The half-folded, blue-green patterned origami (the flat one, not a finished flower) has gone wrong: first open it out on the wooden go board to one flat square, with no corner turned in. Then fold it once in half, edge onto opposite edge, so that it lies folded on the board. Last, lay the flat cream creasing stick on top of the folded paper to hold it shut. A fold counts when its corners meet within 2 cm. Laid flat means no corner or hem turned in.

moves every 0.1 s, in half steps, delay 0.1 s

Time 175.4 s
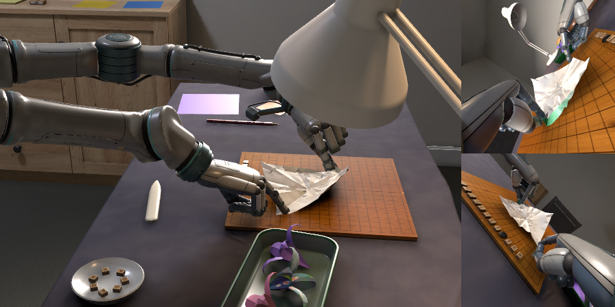C524 R506625458523597494597478513000t533578594i528610616m505529574r492526569l481529564e400561414 L544618499540584464479547586000t508458623i518454618m506466571r492472565l483469557e440582553

Ri500495501
R500504500
hold
hold
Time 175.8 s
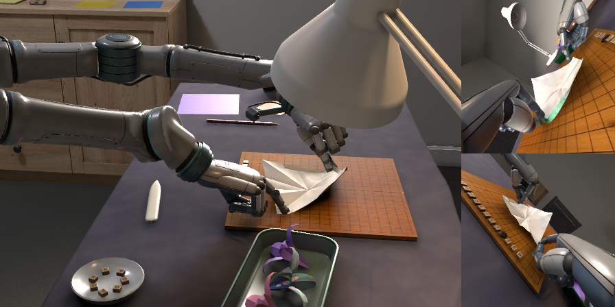C524 R506625458522597494597479513000t533578594i529610615m505529574r492526569l481529564e400561414 L544618499540584464479547586000t508458623i518454618m506466571r492472565l483469557e440582553

hold
Ri500496502
Li502512494
Ri499495502 L500498500t509485494i501504498m501501501r500499502l500500502
Ri500496502 Lt507502498i498490503m500500507r500500505l500500508
L500498498t506514499i497479505m500498513r499499509l499499512
Ri500497502 Lt506516500i496477505m500498513l500499507
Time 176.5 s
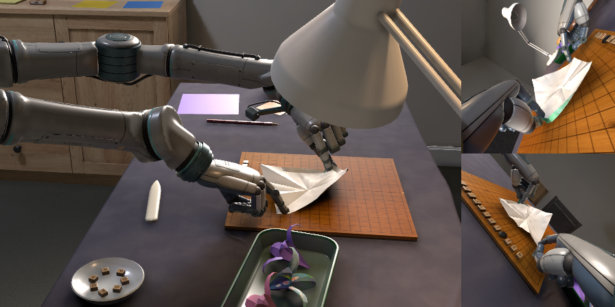C524 R506625458522597494597479513000t533578594i529609616m505529574r492526569l481529564e400561414 L544618499540584464479547586000t508458622i519453618m506466572r492471567l483469559e440582554

Ri500497501 Lt504513500i497483502r500499504
Ri500498501 L500500498t501505500i499495500m500499504r500499503l500499502
Ri500497501 L500500498t501503500
Ri500498501 L500498500i500501500r500499503l500499505
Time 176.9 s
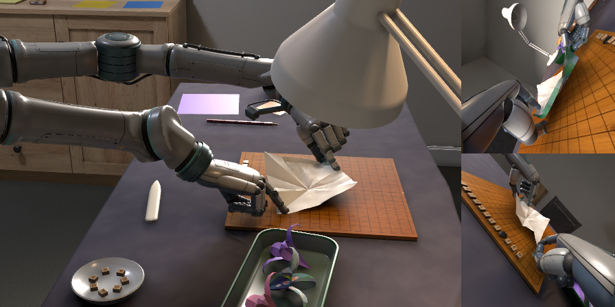C524 R506625458522597494597478513000t533578594i529610616m505529574r492526569l481529564e400561414 L544617499540584464479547586009t514472621i515431623m506464585r492470575l482468566e440582554

Ri500497501 L500488498t501502501
L500476498t500500501r500499501l500500502
Ri500498500 L500470498i500501500l500500501
L500470500500498502500t500499500
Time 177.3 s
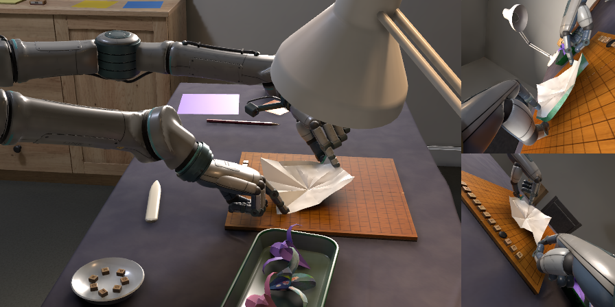C524 R506625458522597494597478513000t533578594i529610616m505529574r492526569l481529564e400561414 L544614499540584464479547586012t515474622i515431623m506464586r492469579l482468570e439581554

L500460506503490510500e493480511
L499450516505480516500
L498446520507474519500
L497450518507474519500
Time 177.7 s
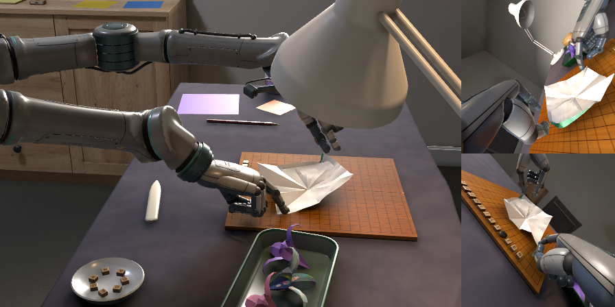C524 R506625458522597494597479513000t533578594i529610615m505529574r492526569l481529564e400561414 L544606500537587469470543585010t515473622i515432623m506464586r492469579l482468570e438576557

L499468510503484512500
L500492504502494504500
hold
Ri499496502
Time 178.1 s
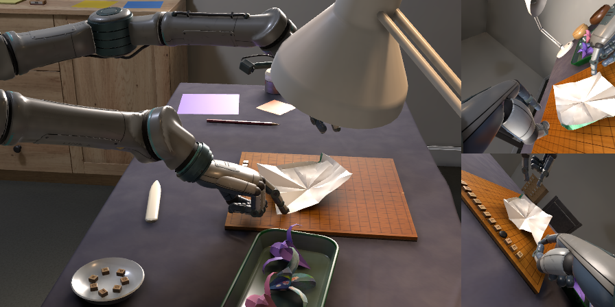C524 R506625458522597494597479513000t533578594i529610615m505529574r492526569l481529564e400561414 L543599503533591476455537581010t515473622i515432623m506464586r492469579l482468570e437570559

Ri500498502 L502500500
hold
hold
Ri500499500
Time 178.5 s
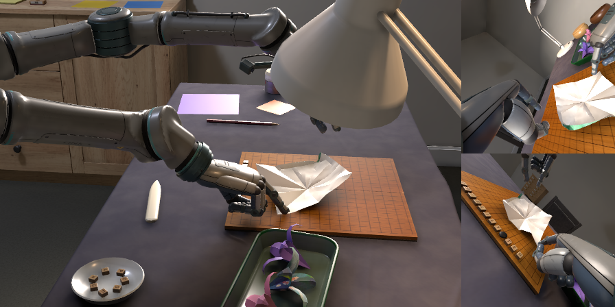C524 R506625458522597494597479513000t533578594i529610616m505529574r492526569l481529564e400561414 L543599503533591476455537581010t515473622i515432623m506464586r492469579l482468570e437570559

Ri500500499
hold
Ri500497501
Lt503499500i500497500m500499501
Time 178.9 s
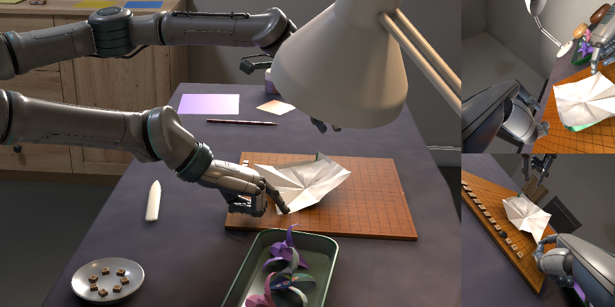C524 R506625458522597494597479513000t533578594i529611615m505529574r492526569l481529564e400561414 L543599503533591476455537581010t515473622i515432623m506464586r492469579l482468570e437570559

Lt524490499i500478499m499492514r499499504l500500501
Lt544470489i502452490m497457535r497481527l498496511
Lt546452473i506441476m496419529r493435538l488468531
Ri500497501 Lt525442460i510454474m498400494r493407518l478430522
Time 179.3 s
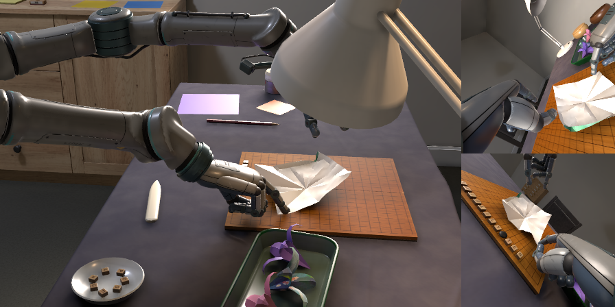C524 R506625458522597494597479513000t533578594i529611615m505529574r492526569l481529564e400561414 L543599503533591476455537581022t550456618i516397619m504440615r489459597l481465578e437570559

Lt498450462m501429477r495418491l479423499
Ri500496501 Li506492491r498451476l488445481
Lt490489492i502498497m502497497r500488492l498484491
Lt495503503i496516514m500513511r500502502l500497497
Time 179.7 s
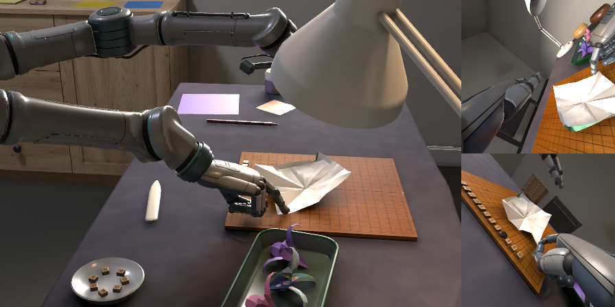C524 R506625458522597494597479513000t533578594i529611615m505529574r492526569l481529564e400561414 L543599503533591476456537581027t562401577i525363596m504354601r483368601l459388589e437570558

Ri500497502 Lt494518510i491547527m499559523r501534519l502515510
Lt486532512i493575523m500589504r504578508l509548514
Ri500496502 Lt475542504i497568509m502586478r507589482l517572495
Ri501497501 Lt472538496m503550467r507566461l516562479
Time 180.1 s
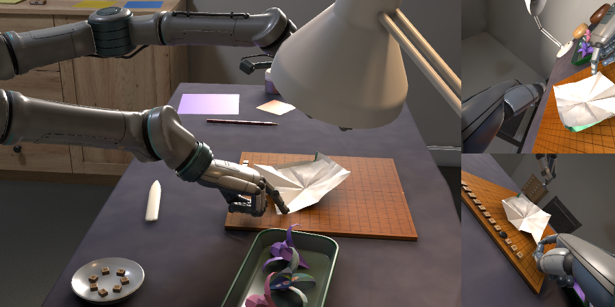C524 R506625458522597494597479513000t533578594i529610616m505529574r492526569l481529564e400561414 L543599503533591476455537581000t551415586i517408622m503410623r484402618l462403598e437570558

Lt480525494m502521477r504528468l516532475
Lt489513497i500503499m501507489l508509486
Lt494505497i500503499m500503495r501502495l503504490
R500496502 L498504498502494502500t497502498l501501496
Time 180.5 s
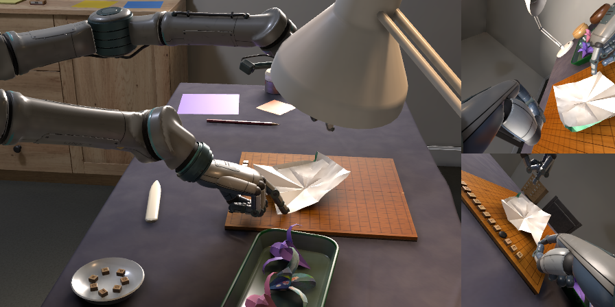C524 R506625458522597494597479513000t533578594i529610616m505529574r492526569l481529564e400561414 L543599503533591476455537581000t524453583i517447620m506462590r491468580l479466577e437570559

R502480506 L494510494504482506500t498501497m500501499l501501497
R505468512i500498501 L491514491507474509500i500501500r500500499l501501498
R507466517i499502500 L487514489507470507500
R511480519i499503499 L487514487508468507500
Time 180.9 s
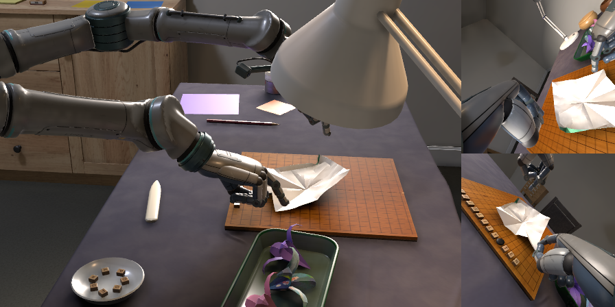C524 R507620460522597494597479513000t533578594i530607617m505529574r492526569l481529564e400559415 L541602502531594484443532576000t521455580i518450619m506464587r492469578l481468572e435567561

R511502519 L489514487507470509500
R507522513i500501499 L491514487507470509500
R504528506e506518506 L491516487507468509500
R502524500e504516500 L489514489507470507500
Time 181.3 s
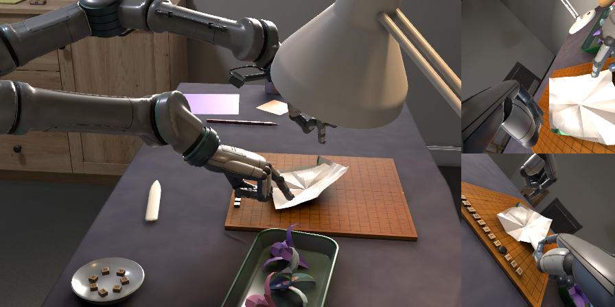C524 R509622463521598494597480513000t533578594i529610616m505529574r492526569l481529564e401561419 L539605500528596496425524561000t521455580i518450619m506464587r492469578l481468571e434559560

R500518500e502510500 L489514489507470507500e502464470
R500512500 L489514489509468509500e503468464
L491516489509468509500
L493522489506474506500
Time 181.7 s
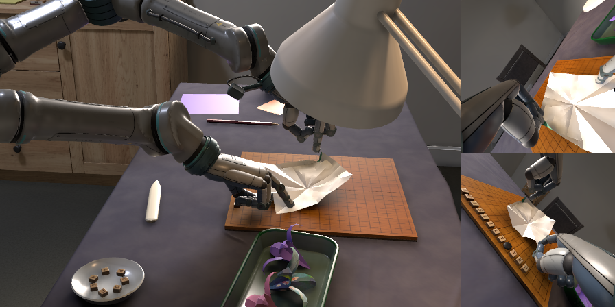C524 R509625463522597494597479513000t533578594i529611615m505529574r492526569l481529564e402564420 L536609498522597507412516544000t521455580i518450619m506464587r492469578l481468571e434551554

R500502500 L494542496
Ri500499501 L496550500
L498542502
Ri500498501 L500528502
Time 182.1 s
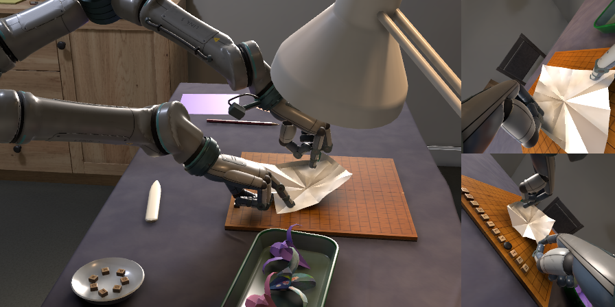C524 R509625463522597494597479513000t533578594i529611615m505529574r492526569l481529564e402564419 L535616498519598511408514536000t521455580i518450619m506464587r492469578l481468571e435549549

L500520502
L500514502
hold
hold
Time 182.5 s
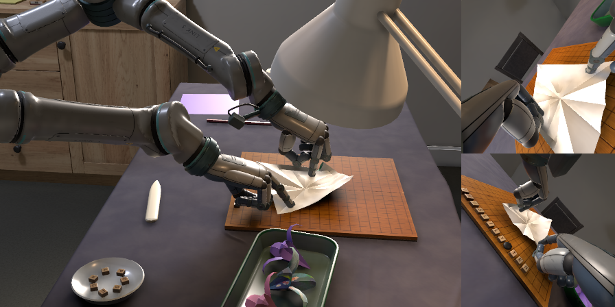C524 R509625463522597494597479513000t533578594i529611615m505529574r492526569l481529564e402563419 L535621498519598511408514536000t521455580i518450619m506464587r492469578l481468571e435550548

Ri500497501 L500502500
hold
hold
hold
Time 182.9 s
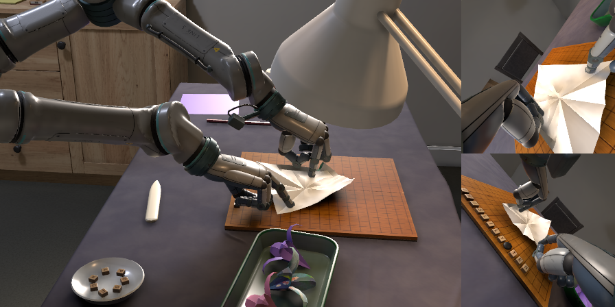C524 R509625463522597494597479513000t533578594i529611615m505529574r492526569l481529564e402563419 L535621498519598511408514536000t521455580i518450619m506464587r492469578l481468571e435550548

hold
Ri500497501 Li500501500
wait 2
L502502500
L508502497
L515504493
L519504491
L517504491
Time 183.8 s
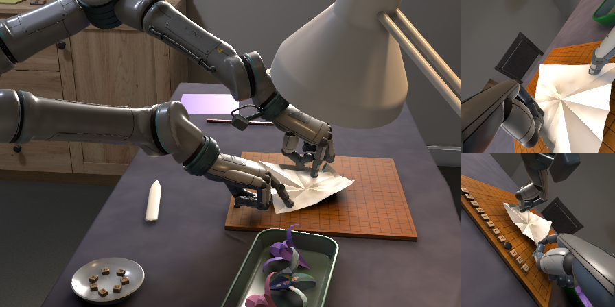C524 R509625463522597494597479513000t533578594i529610615m505529574r492526569l481529564e402563420 L537621497519598511408514536000t521455580i518452619m506464587r492469578l481468571e436551547

L515504491i500498501
L515504493
L512504495i499497501
hold
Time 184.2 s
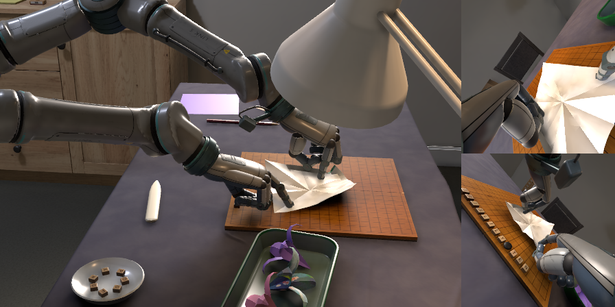C524 R509625463522597494597479513000t533578594i529610615m505529574r492526569l481529564e402563420 L540621495519598511408514536000t521455580i518452619m506464587r492469578l481468571e438553544

Ri500497502 Li499496501
hold
L502504498
Ri500499501 Li499497501
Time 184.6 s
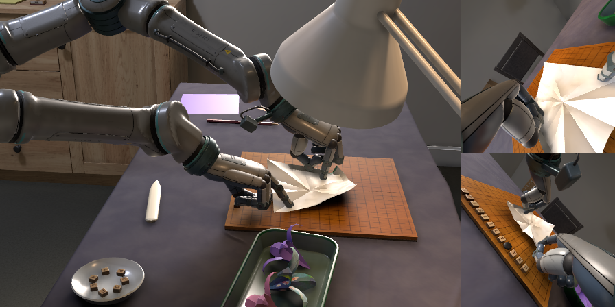C524 R509625463522597494597479513000t533578594i529610616m505529574r492526569l481529564e402563419 L540621495519598511408514536000t521455580i518451619m506464587r492469578l481468571e438554543

hold
Li499497501
Ri500497501
Ri500499500 L500504502
L500502506
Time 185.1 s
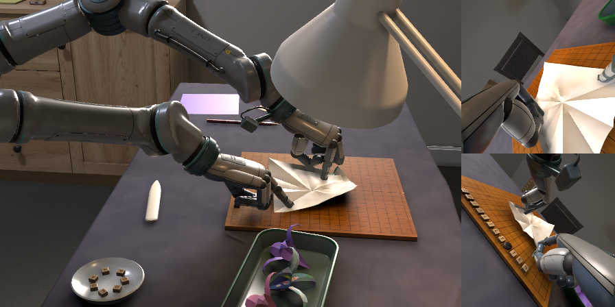C524 R509625463522597494597479513000t533578594i529610616m505529574r492526569l481529564e402563419 L540621495519598511408514536000t521455580i518450619m506464587r492469578l481468571e438554543

Ri500501499 L501500510
Ri500499499 L501500516
Ri499498500 L503502518
L503500518
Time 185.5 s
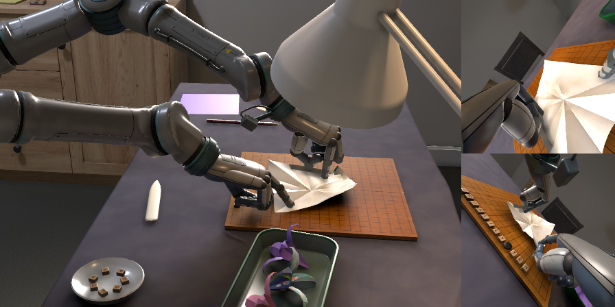C524 R509625463522597494597479513000t533578594i529611615m505529574r492526569l481529564e402563419 L540621497519598511408514536000t521455580i517448620m506464587r492469578l481468571e438553544

L501500516i500501500
Ri500497501 L501500516
L501500514i500502499
Ri500497502
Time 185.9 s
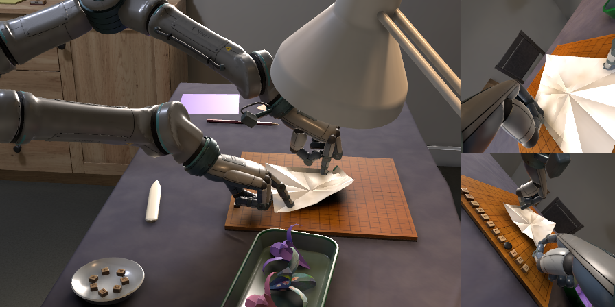C524 R509625463522597494597479513000t533578594i529611615m505529574r492526569l481529564e402564419 L541621500519598511408514536000t521455580i517448620m506464587r492469578l481468571e437554547

hold
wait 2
L502502500
hold
L502500502
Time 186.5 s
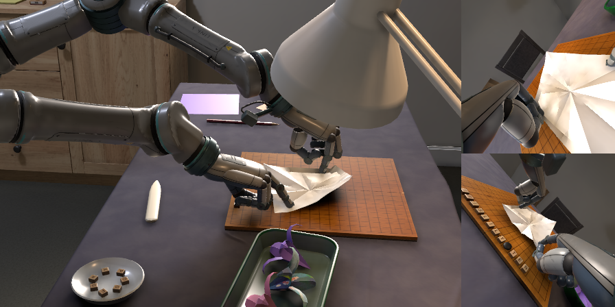C524 R509625463522597494597479513000t533578594i529610616m505529574r492526569l481529564e402563419 L541621502519598511408514536000t521455580i518450619m506464587r492469578l481468571e437554547

L504500506i499496501
L505500508i500500501e502508506
L505502508e502510506
L505502508
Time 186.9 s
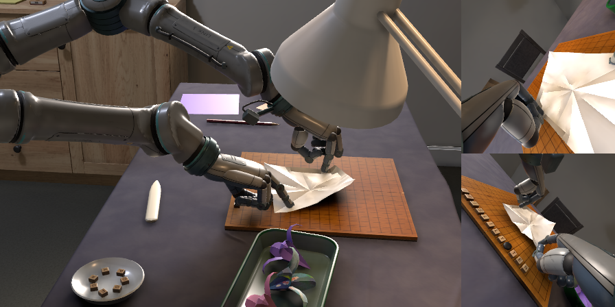C524 R509625463522597494597479513000t533578594i529610616m505529574r492526569l481529564e402563419 L541621503519598511408514536000t521455580i517448620m506464587r492469578l481468571e437555548

Ri500498501 L505502508i500502499
L505502508
Li499500500
Li500501500
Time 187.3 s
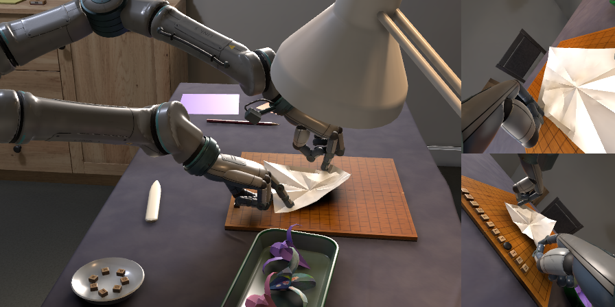C524 R509625463522597494597479513000t533578594i529610616m505529574r492526569l481529564e402564419 L542621505519598511408514537000t521455580i518451619m506464587r492469578l481468571e437556549

hold
Li500499500
hold
hold
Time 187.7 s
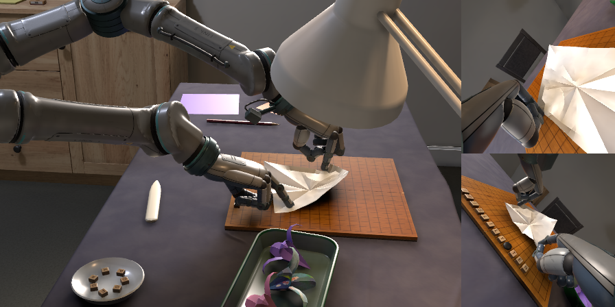C524 R509625463522597494597479513000t533578594i529610616m505529574r492526569l481529564e402564419 L542621505519598511408514536000t521455580i518451619m506464587r492469578l481468571e437556549

Ri499499500
hold
L498498498500500498500
L493494489497500492500
Ri500498501 L490490479491500485500i500502500
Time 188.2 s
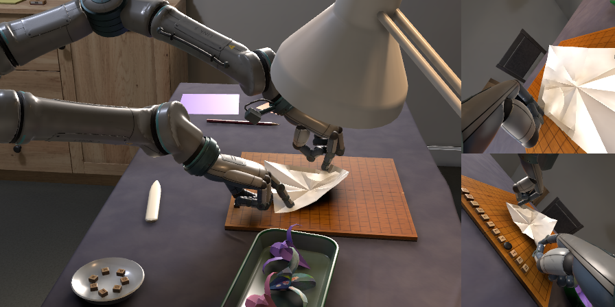C524 R509625463522597494597479513000t533578594i529610615m505529574r492526569l481529564e402564419 L542621504519598511408514536000t521455580i518451619m506464587r492469578l481468571e437555549

L490492473487500483500
L492500473489500481500i500501500e494488506
L499510484491500481500i500499500e499504510
L502514494493502485500e501510510
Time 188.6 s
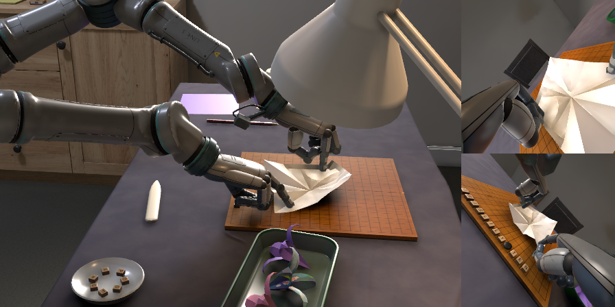C524 R509625463522597494597479513000t533578594i529610615m505529574r492526569l481529564e402564419 L541619499531595504411528535000t521455580i518452619m506464587r492469578l481468571e435551550

L506510502495502492500
L509504509i500501500
L511502513i500502500
Ri500498501 L509502513i500501500
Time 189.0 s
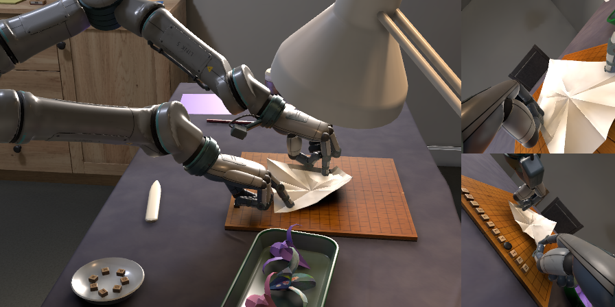C524 R509625463522597494597479513000t533578594i529610615m505529574r492526569l481529564e402563419 L542621499538592500413536534000t521455580i518451619m506464587r492469578l481468571e435553552

L509500511i500499500
L509500513
L509500513
L507500511i500499500
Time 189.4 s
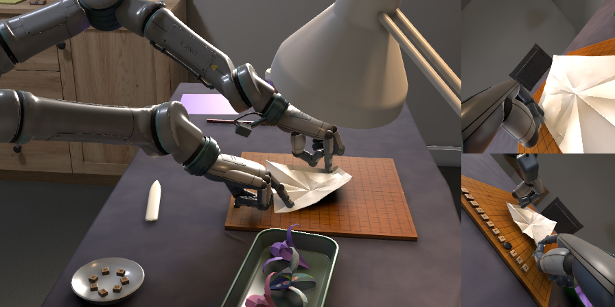C524 R509625463522597494597479513000t533578594i529610616m505529574r492526569l481529564e402563419 L544621501538592500413536534000t521455580i518451619m506464587r492469578l481468571e436553551

hold
hold
hold
L506502502
Ri500498501 L509502507
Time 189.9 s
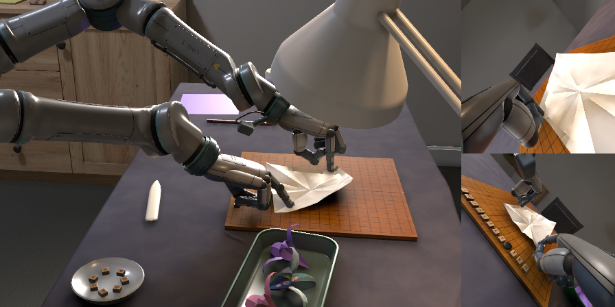C524 R509625463522597494597479513000t533578594i529610616m505529574r492526569l481529564e402563419 L545621503538592500413536534000t521455580i518451619m506464587r492469578l481468571e436553551

L509502507
L509500509
L509500509
L509502507i499499500
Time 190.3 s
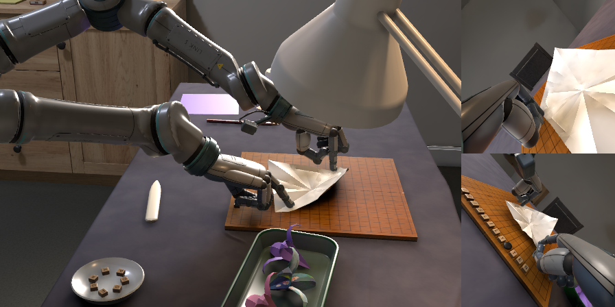C524 R509625463522597494597479513000t533578594i529611616m505529574r492526569l481529564e402563419 L546621504538593500413536534000t521455580i518451619m506464587r492469578l481468571e436553550

hold
hold
hold
L504486504
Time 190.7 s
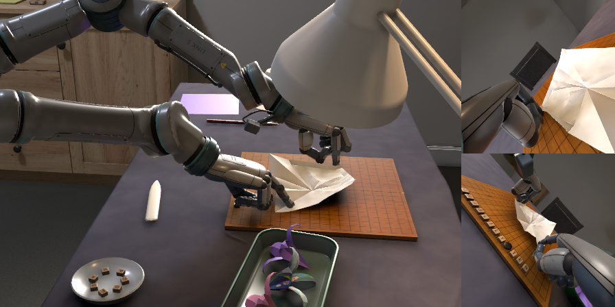C524 R509625463522597494597479513000t533578594i529611616m505529574r492526569l481529564e402563419 L548621505538593500413536534000t521455580i518450619m506464587r492469578l481468571e436553549

L506472506i500501500
L500466496
Ri500498500 L495470486
L490486471
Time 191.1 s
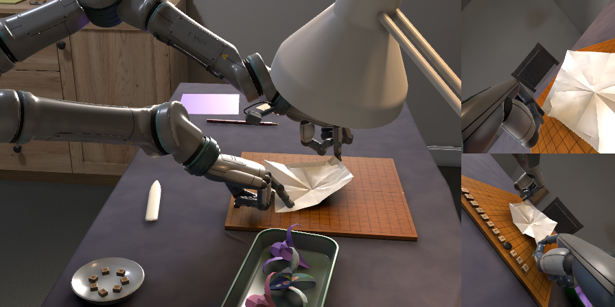C524 R509625463522597494597479513000t533578594i529611616m505529574r492526569l481529564e402563419 L548616506538592500413536534000t521455580i518450619m506464587r492469578l481468571e436550548

L487506465
Ri499496501 L488522473
L493532485
L500528496
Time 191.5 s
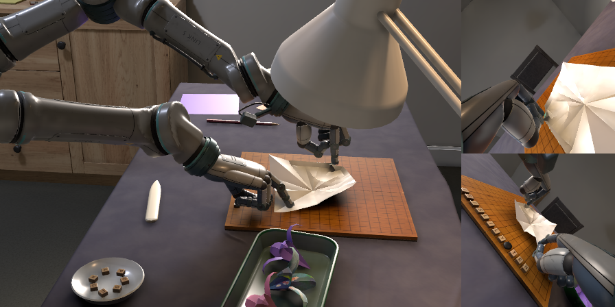C524 R509625463522597494597479513000t533578594i529610615m505529574r492526569l481529564e402564420 L545616499538593500413536534000t521455580i518450619m506464587r492469578l481468571e436549546

L504520502
L507512509
Ri500498501 L511506513
L513502515
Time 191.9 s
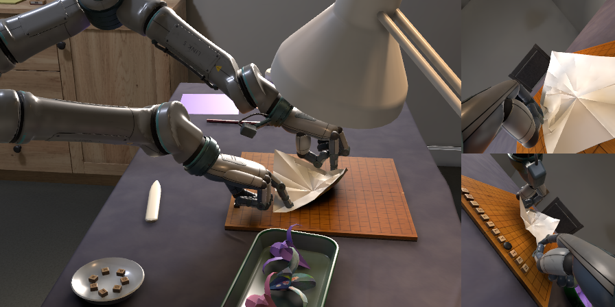C524 R509625463522597494597479513000t533578594i528609615m505529574r492526569l481529564e402563420 L546621500538593500413536534000t521455580i518450619m506464587r492469578l481468571e437552546

L511500513
Ri500498502 L507500507
L504500502
Ri501498501
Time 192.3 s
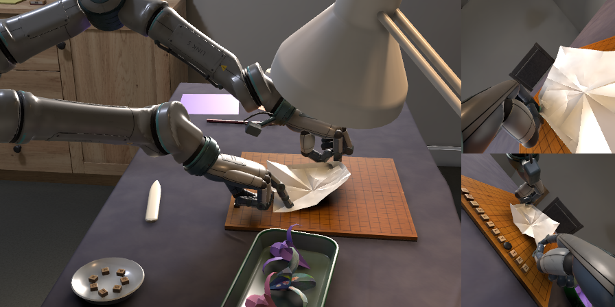C524 R509625463522597494597479513000t533578594i528609616m505529574r492526569l481529564e402563419 L548621502538593500413536534000t521455580i518450619m506464587r492469578l481468571e437552545

Ri501500500
hold
hold
Ri501500500
